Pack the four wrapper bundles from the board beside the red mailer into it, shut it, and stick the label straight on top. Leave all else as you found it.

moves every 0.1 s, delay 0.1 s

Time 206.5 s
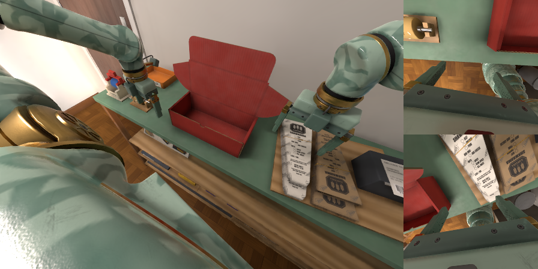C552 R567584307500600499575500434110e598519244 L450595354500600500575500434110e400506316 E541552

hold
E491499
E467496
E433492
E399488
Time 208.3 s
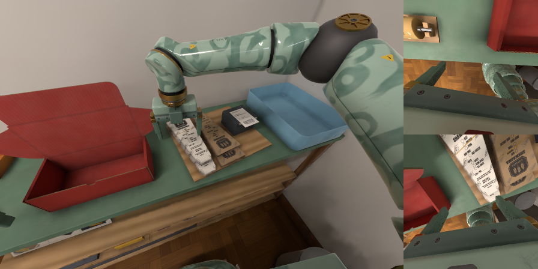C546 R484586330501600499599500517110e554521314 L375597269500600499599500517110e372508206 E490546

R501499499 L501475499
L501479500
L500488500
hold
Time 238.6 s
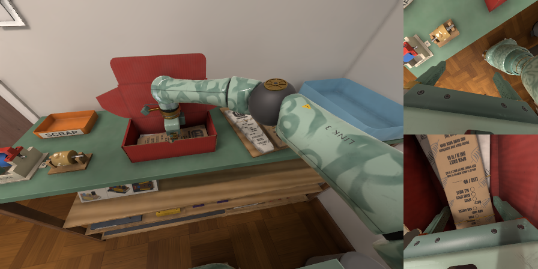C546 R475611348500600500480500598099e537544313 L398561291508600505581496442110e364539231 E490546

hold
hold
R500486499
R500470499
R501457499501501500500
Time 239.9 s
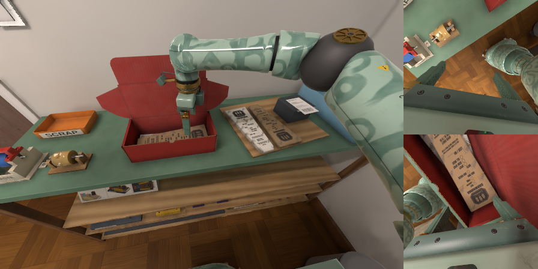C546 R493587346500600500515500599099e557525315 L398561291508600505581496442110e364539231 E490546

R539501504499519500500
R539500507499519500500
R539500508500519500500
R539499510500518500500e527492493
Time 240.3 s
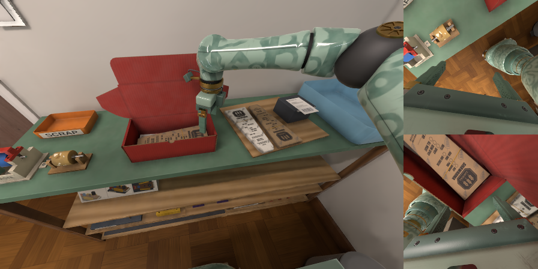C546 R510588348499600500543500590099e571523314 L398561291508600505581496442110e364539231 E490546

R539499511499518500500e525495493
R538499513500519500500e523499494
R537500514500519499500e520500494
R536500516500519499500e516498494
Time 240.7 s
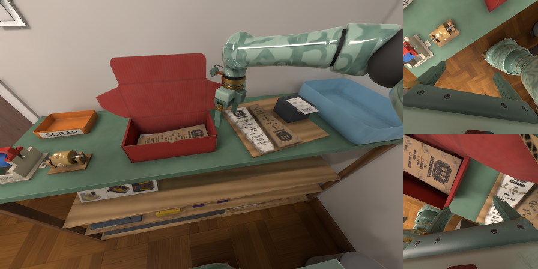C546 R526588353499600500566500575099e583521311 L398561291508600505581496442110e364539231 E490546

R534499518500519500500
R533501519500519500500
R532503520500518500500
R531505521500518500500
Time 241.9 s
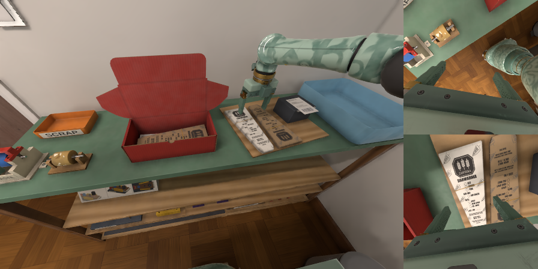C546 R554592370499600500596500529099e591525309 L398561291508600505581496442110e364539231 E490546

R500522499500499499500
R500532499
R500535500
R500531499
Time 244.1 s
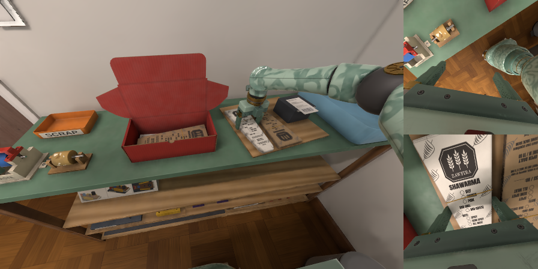C546 R554613370500600500595500530092e589535311 L398561291508600505581496442110e364539231 E490546

R501470495500497500500
R501457489500493500500
R502453481500488500500
R503460473500484500500
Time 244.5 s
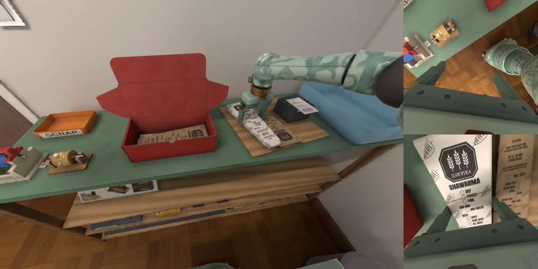C546 R554603368500600500594499535092e593530309 L398561291508600505581496442110e364539231 E490546

R503472467499482500500e523482483
R500481464499481500500
R495487463499480500500
R488492467499480500500
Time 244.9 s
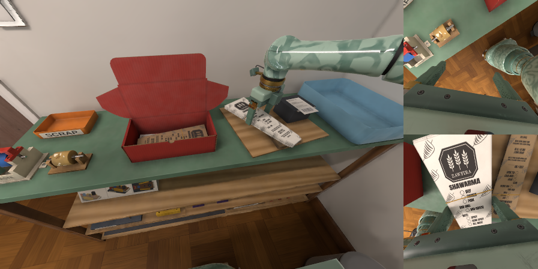C546 R554589353500600501580499560092e602522302 L398561291508600505581496442110e364539231 E490546

R482495472499480499500
R474496478500480500500
R468497482500480500500
R464498486499480500500
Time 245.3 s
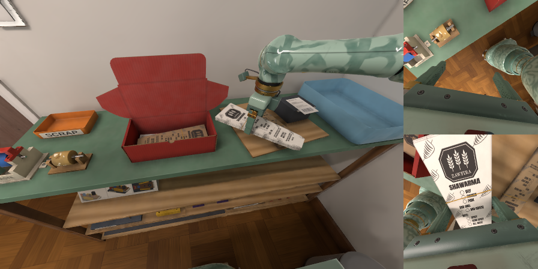C546 R545587342500600501558499581092e604521300 L398561291508600505581496442110e364539231 E490546

R460498490499481500500
R455498494500481500500
R451498496500481500500
R447498499500482501500
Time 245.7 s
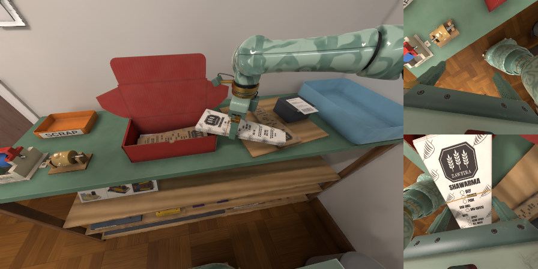C546 R530587339501600500536500593092e593520306 L398561291508600505581496442110e364539231 E490546

R444499502501483501500
R443499506501485501500
R443499507500487500500e445504509
R444500509500488500500e443505505
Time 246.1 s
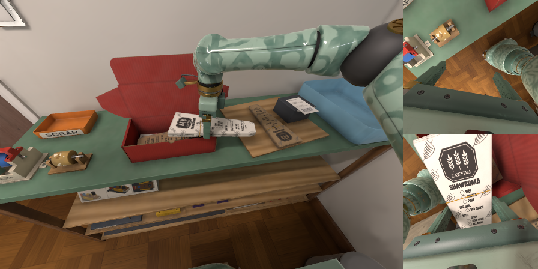C546 R504586341500600500509500600092e573522313 L398561291508600505581496442110e364539231 E490546

R444500510501488501500
R445500510501489501500
R449500509501489501500
R459500507501491501500
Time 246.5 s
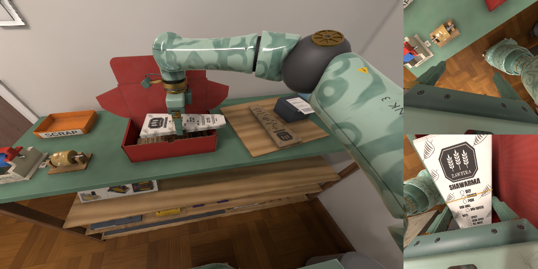C546 R483586344500600499494501600092e548525314 L398561291508600505582496442110e364539231 E490546

R471500506501494501500
R486499504501497500500
R496499502
hold
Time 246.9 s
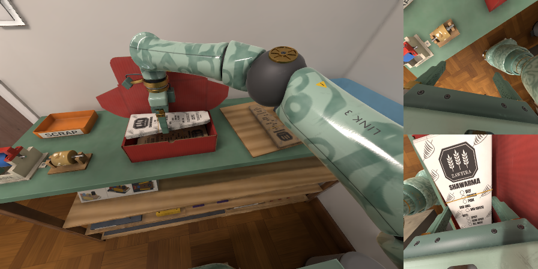C546 R470587347500600500483500599092e532530310 L398561291508600505581496442110e364539231 E490546

hold
hold
hold
R500510500
R499522500500501500500
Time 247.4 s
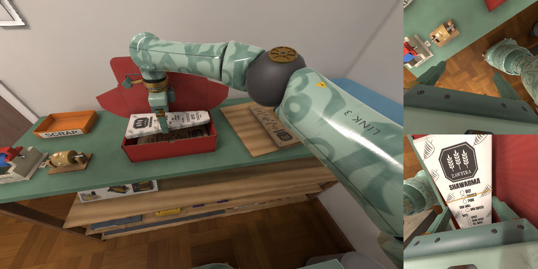C546 R469587347500600500483500599092e532530310 L398561291508600505581496442110e364539231 E490546

R499530500
R500532500
R500529500
R500523500
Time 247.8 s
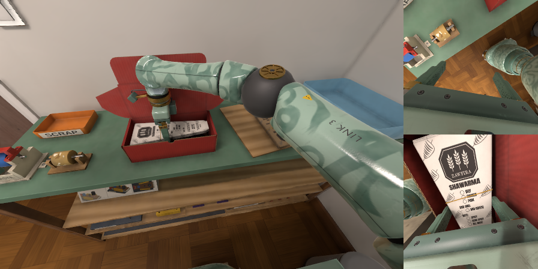C546 R469598347500600500484500599092e531536311 L398561291508600505581496442110e364539231 E490546

R500517500e499506499
R500513499501500500510
R501506499501500500509
hold
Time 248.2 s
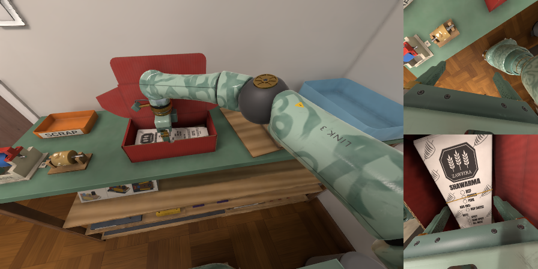C546 R469607347500600500484500599102e531540311 L398561291508600505581496442110e364539231 E490546

hold
R500499500
hold
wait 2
R500487499
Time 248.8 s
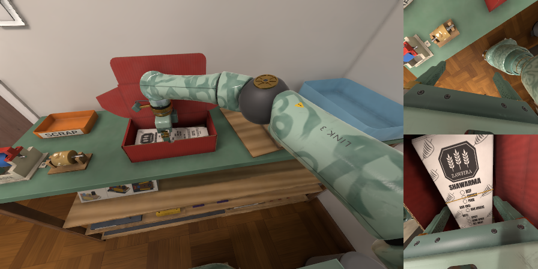C546 R469607347500600500484500599101e531541311 L398561291508600505581496442110e364539231 E490546

R501472499
R505460499500502500500
R511456498500504500500
R527465497500509500500
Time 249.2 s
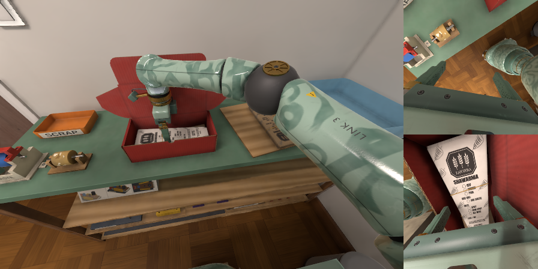C546 R470595347500600501486499599101e533535311 L398561291508600505581496442110e364539231 E490546

R542478495499514500497
R551491496499517500500e554481507
R553498497499518500500e553484503
R554502499499518500500e551488500
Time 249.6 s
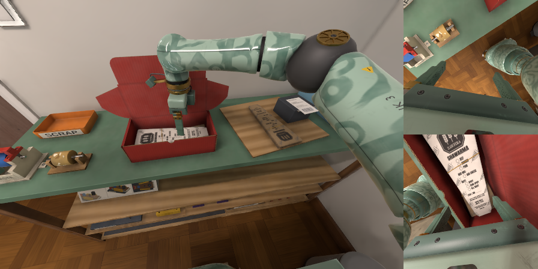C546 R488587345500600501507499600098e550525314 L398561291508600505581496442110e364539231 E490546

R555502501499518500500
R555503503499518500500
R554502505499518500500
R554502507499518499500
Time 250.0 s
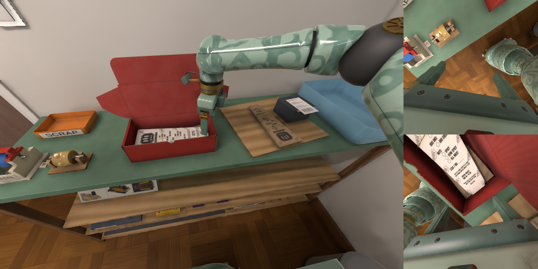C546 R507588346499600501529500596098e572521313 L398561291508600505581496442110e364539231 E490546

R553500509500518499500
R552500512500518500500
R551501514499518500500
R551501516499518500500
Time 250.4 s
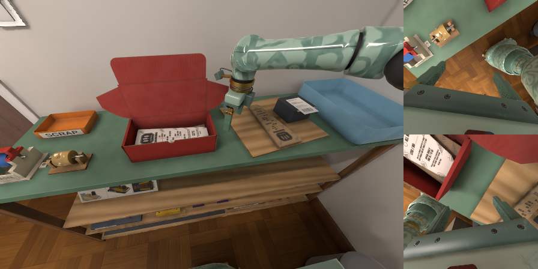C546 R533588350499600500556500583098e589521309 L398561291508600505581496442110e364539231 E490546

R550500517500518500500
R550500519500518499500
R548501521500518499500e514501492
R547502522500518500500
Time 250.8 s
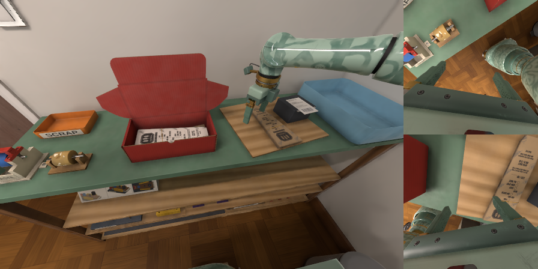C546 R554589358500600500576501565098e600523304 L398561291508600505581496442110e364539232 E490546

R546502523500518500500
R543504523500518500500
R539506522501517499500
R531506518501513499500
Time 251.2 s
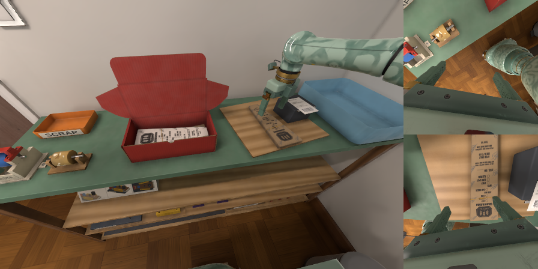C546 R573590368499600499591501542098e603525302 L398561291508600505581496442110e364539231 E490546

R522505513501509500500
R511502507500505500500
hold
hold
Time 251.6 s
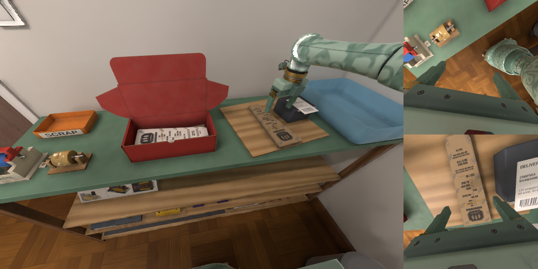C546 R581592373499600499595501531098e602528304 L398561291508600505581496442110e364539231 E490546

hold
R500510500
R499522500
R499531501
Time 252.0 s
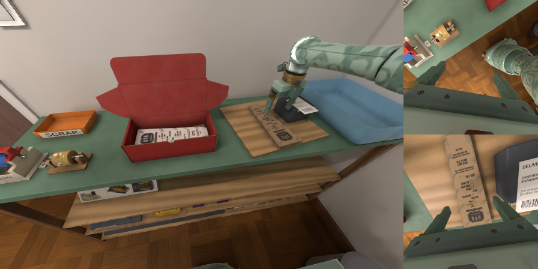C546 R581595373500600500595500531098e602529304 L398561291508600505581496442110e364539232 E490546

R499534500501500500500e499514503
R500530499e499512503
R500524499e499509501
R500518500
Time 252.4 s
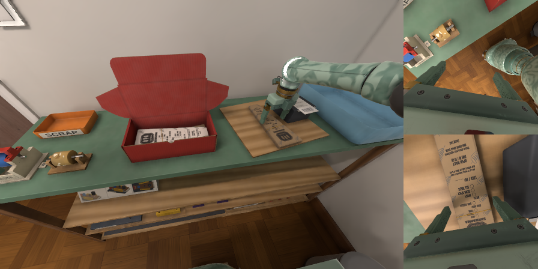C546 R581608373500600500595500531098e601535305 L398561291508600505581496442110e364539231 E490546

R500514500
R500507500
hold
hold
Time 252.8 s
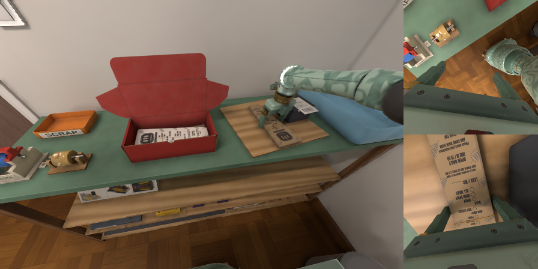C546 R581613373500600500595500531098e600538306 L398561291508600505581496442110e364539231 E490546

R500499499500500500460
R500500499500500500460
R500500500500500500490
R500500500500500500490
R500500500500500500490
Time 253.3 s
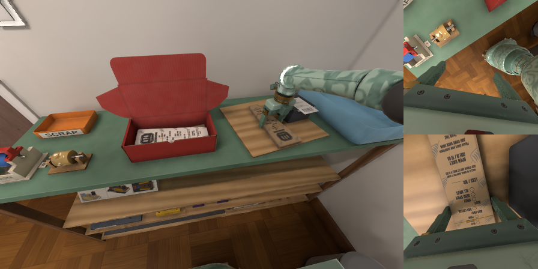C546 R581613373500600500595500531091e600538306 L398561291508600505581496442110e364539232 E490546

R500500499500500500490
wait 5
R500486498500499500500
R499471496500497500500
R497458490500493500500
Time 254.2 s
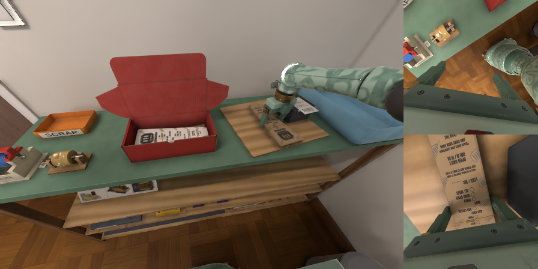C546 R581610372500600500595500532091e601537305 L398561291508600505581496442110e364539231 E490546

R496455482500489500500
R494462473500485500500
R492473466499482499500e521484480
R485481462499481499500e519487481
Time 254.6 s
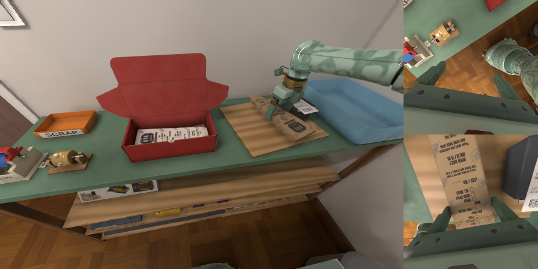C546 R578593364500600501587500549091e608529300 L398561291508600505581496442110e364539231 E490546

R477486461499481500500e513492485
R466491466499481500500e504494494
R457494473499481500500e493493504
R450496479499480500500e485492511
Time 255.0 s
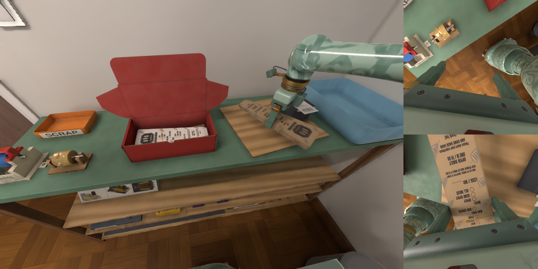C546 R567588349500600501571499571091e613524294 L398561291508600505581496442110e364539232 E490546

R447496484500480500500e477493517
R445498487500481500500e471493520
R445499490499482501500
R444498493499483501500
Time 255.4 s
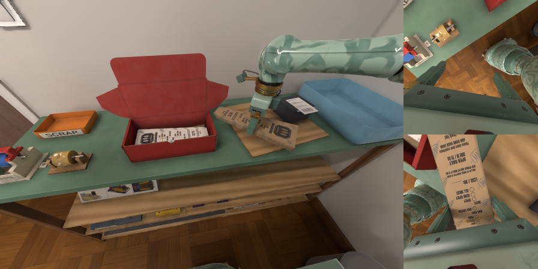C546 R544587343501600500548499588091e604521300 L398561291508600505581496442110e364539232 E490546

R444498495500483500500
R445498497501484500500
R445499499501484501500
R445499502500485501500
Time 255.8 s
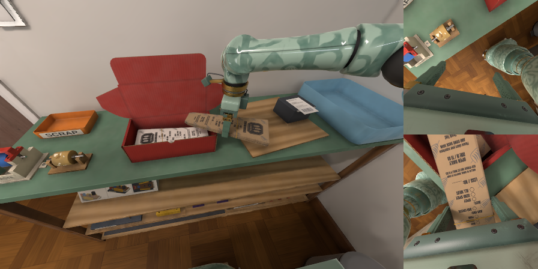C546 R521587341501600500525500597091e587520309 L398561291508600505581496442110e364539232 E490546

R445499505500485501500
R445499507501485500500
R445500508501486500500
R447499509501487501500
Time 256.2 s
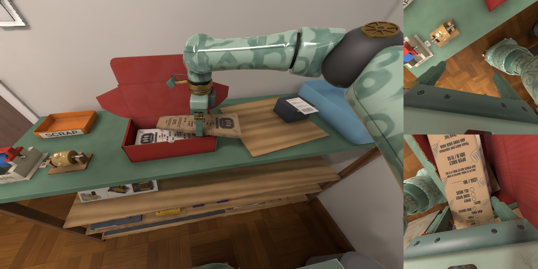C546 R497587344501600500502500600091e565523314 L398561291508600505581496442110e364539231 E490546

R451500509501487501500
R461500508501490500500
R473500506501493500500
R487499504
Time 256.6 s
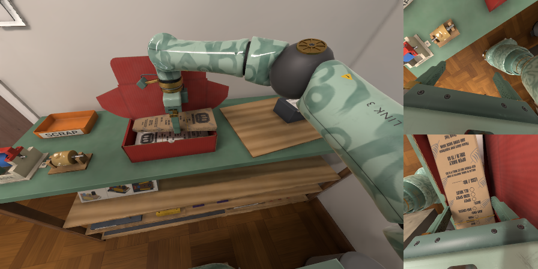C546 R478587347501600500485501599091e543528314 L398561291508600505581496442110e364539231 E490546

hold
hold
hold
hold
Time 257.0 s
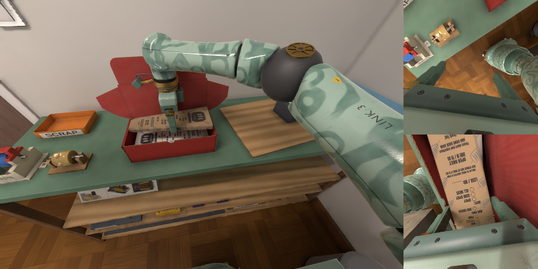C546 R476587348500600500484500599091e539529313 L398561291508600505581496442110e364539231 E490546

hold
hold
R501499501
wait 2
R500500499500499500500
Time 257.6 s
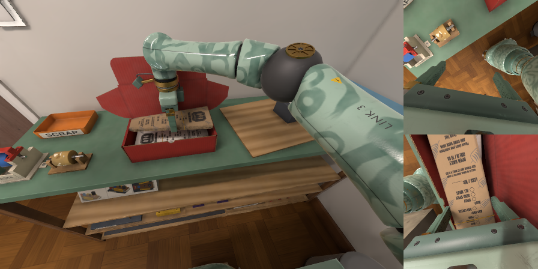C546 R476587348500600500484500599091e539529313 L398561291508600505581496442110e364539231 E490546

hold
R498504499500500500500e498499499
R495512498
R494520498
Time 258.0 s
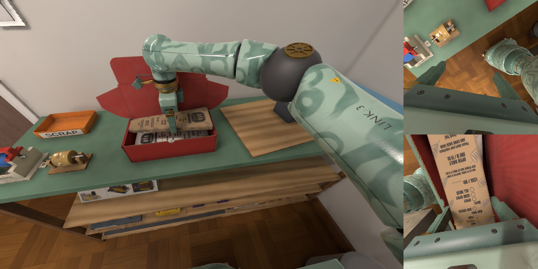C546 R476588348500600500483500599091e539529313 L398561291508600505581496442110e364539231 E490546

R497526499
R500527500
R501522500
R500516500
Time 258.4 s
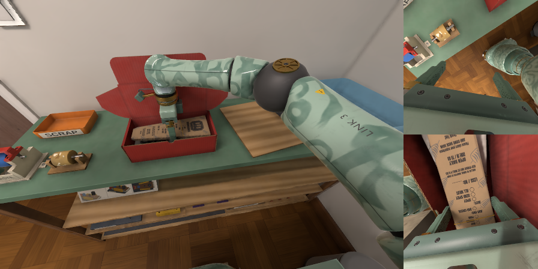C546 R474599348500600500483500599091e537535313 L398561291508600505581496442110e364539231 E490546

R500513499
R500509499500500500510
R500503499500500500509
hold
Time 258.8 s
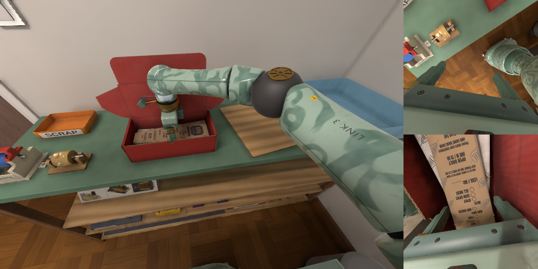C546 R474604348500600500483500599101e537538313 L398561291508600505581496442110e364539231 E490546

R500499500
hold
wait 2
R501486499 L506499512501505500500
R502472499 L512499526501510499500e505496525
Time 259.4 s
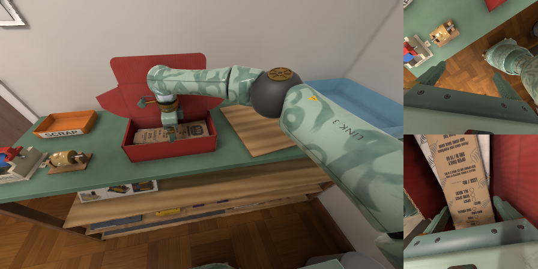C546 R474604348500600500483500599100e537538313 L398561291508600505581496442110e364539231 E490546

R507461499500500501500 L516499539501514499500e509492535
R515456499 L518498547502516499460e513489540
R526457498499500502500 L520497550503518499460
R536463497499500503460e543474503 L520497551503518499460e522495546
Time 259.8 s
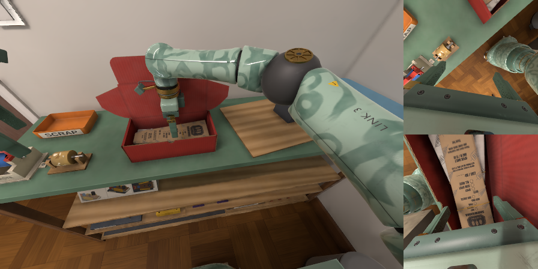C546 R476592348499600500483499599100e542529313 L403561303510599504571496430110e368536246 E490546

R543469498499500504460 L520498552503517499462e525496545
R545472499499500504460 L519497553503517499500e530500546
R546474500499500503478 L518497552503517499500
R546474502498500503500 L519497552503517499500
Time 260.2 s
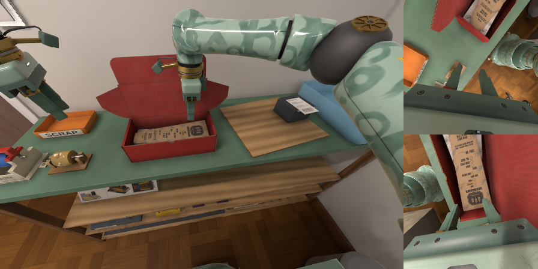C546 R491577347495600500483499599053e561520314 L411560326513599504551497414040e379535265 E490546

R545473507498500504500 L518496550503517499500
R543472512499500504500 L518497547503516499500
R536474522499500504500 L514497537503513499500
R527478532499500503500 L510498526502510499500
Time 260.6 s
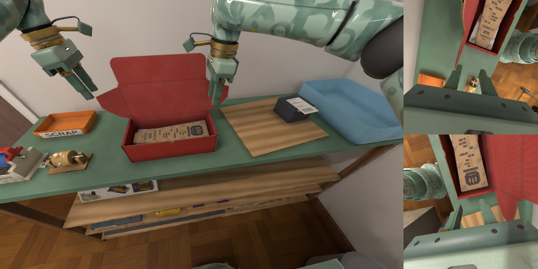C546 R512564350488599499483499599040e579517310 L419558350516599503525498403040e398534283 E490546

R513486540499500503500 L504499513
R501494543
R496499536500500501500 L498499500501500501500
R495501525
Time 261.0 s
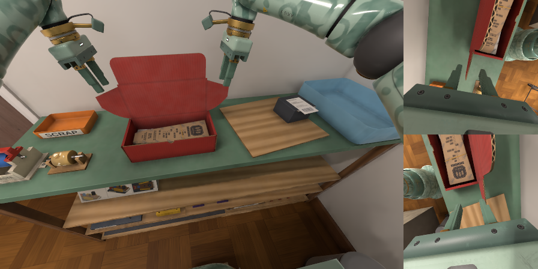C546 R520558366483599497483500599040e572518312 L422558357518598502516500401040e408532289 E490546

R497501513
R499501504 L501499499
hold
hold
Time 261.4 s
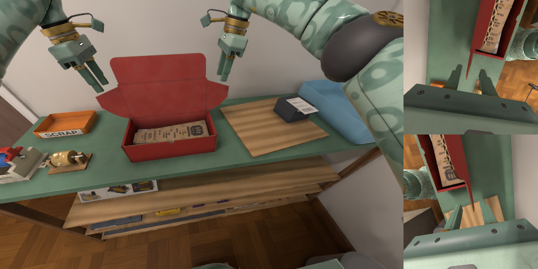C546 R519558373483598497483500599040e563520313 L422558357517599503516500401040e408532289 E490546

hold
hold
R499500499
hold
hold
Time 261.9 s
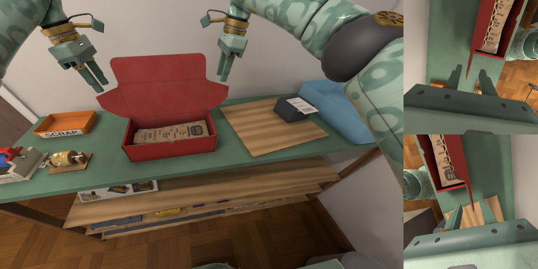C546 R518558373483598497483500599040e563520313 L422558357517599503516500401040e408532289 E490546

R500499499
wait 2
R498510499 L500510501
R495520499 L501520503
R495523500 L502523503
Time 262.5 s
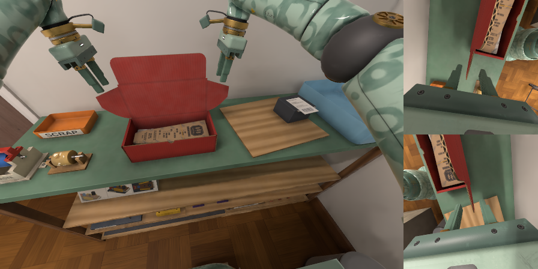C546 R518560373483598497483500599040e563521314 L422559357517598503516500401040e408533289 E490546

R497519500 L502519501
R499511499 L502511499
hold
hold
